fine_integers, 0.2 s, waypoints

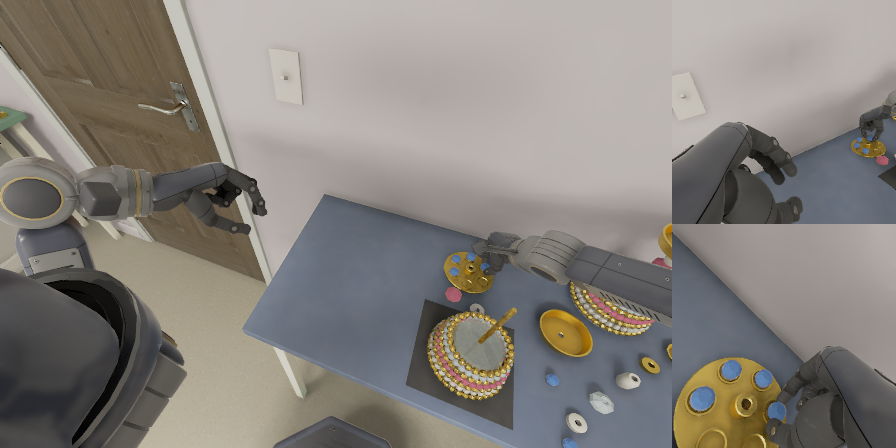R 591 -171 22, 0 0 -100, 99 17 0, 6, tips 15 32 124, 16 63 125, 6 44 74, -10 40 65, -21 39 59. L 342 262 283, 17 -54 -82, -94 17 -30, 19, tips 15 -30 124, 24 -64 125, 6 -64 125, -10 -40 66, -21 -40 59. Base. Camera 105 28 627, 60 23 -76, 36 -93 0
59083,-17050,2198,-20185,-24024,2,628,1519,3218,12389,1567,6330,12500,620,4363,7353,-1000,4012,6543,-2129,3872,5944,34189,26238,28251,17185,-22346,8245,1943,1506,-2961,12393,2423,-6383,12533,586,-6423,12498,-970,-4032,6578,-2094,-3955,5913,0,0,0

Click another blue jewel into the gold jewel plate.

59081,-17042,2227,-20185,-24026,-1,0,1603,4689,11914,1750,4913,12026,618,4364,7110,-1001,4010,6289,-2079,3872,5700,34167,26239,28253,17185,-22339,8235,1949,1501,-2959,12390,2422,-6416,12540,586,-6428,12495,-972,-4032,6589,-2146,-3952,5846,7,5,1
